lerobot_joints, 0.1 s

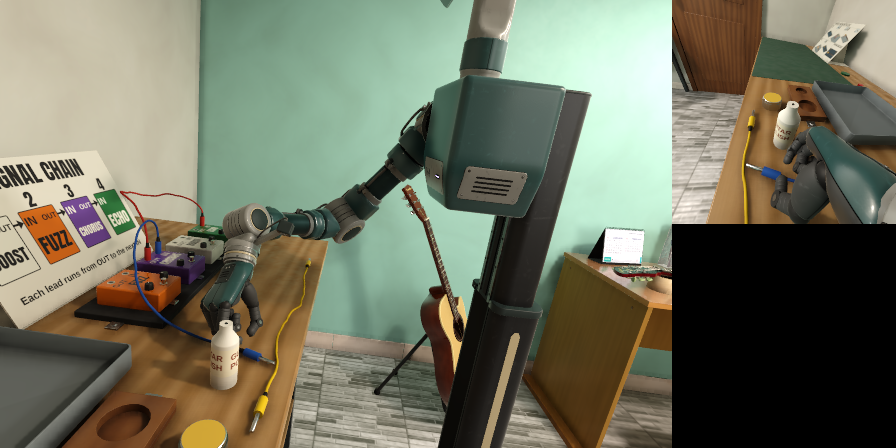R joints 35 12 -57 89 64 -65 -5, 413 167 26, -38 18 -91, 43 90 0, 8, tips 18 31 107, 18 63 108, 6 44 74, -9 40 66, -21 39 59. Torso joints 751. Base. Camera 290 716 399, -1 -97 -26, -99 -2 12
{"j1.pos": 35.0, "j2.pos": 12.4, "j3.pos": -56.5, "j4.pos": 89.3, "j5.pos": 63.5, "j6.pos": -65.4, "j7.pos": -4.7, "grip.pos": 8, "thumb_x.pos": 17.5, "thumb_y.pos": 30.7, "thumb_z.pos": 106.9, "index_x.pos": 17.7, "index_y.pos": 63.4, "index_z.pos": 107.8, "middle_x.pos": 6.0, "middle_y.pos": 43.6, "middle_z.pos": 74.1, "ring_x.pos": -9.5, "ring_y.pos": 39.7, "ring_z.pos": 65.8, "little_x.pos": -20.9, "little_y.pos": 38.8, "little_z.pos": 59.1, "t1.pos": 751.1, "forward.pos": 0.0, "left.pos": 0.0, "turn_left.pos": 0.0}

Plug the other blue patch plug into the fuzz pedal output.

{"j1.pos": 34.1, "j2.pos": 11.6, "j3.pos": -58.0, "j4.pos": 88.3, "j5.pos": 63.4, "j6.pos": -64.8, "j7.pos": -7.2, "grip.pos": 8, "thumb_x.pos": 17.6, "thumb_y.pos": 30.5, "thumb_z.pos": 106.9, "index_x.pos": 17.8, "index_y.pos": 62.8, "index_z.pos": 107.6, "middle_x.pos": 5.7, "middle_y.pos": 43.9, "middle_z.pos": 74.5, "ring_x.pos": -9.5, "ring_y.pos": 39.7, "ring_z.pos": 65.8, "little_x.pos": -20.7, "little_y.pos": 38.8, "little_z.pos": 59.2, "t1.pos": 751.1, "forward.pos": -0.1, "left.pos": 0.0, "turn_left.pos": 0.0}
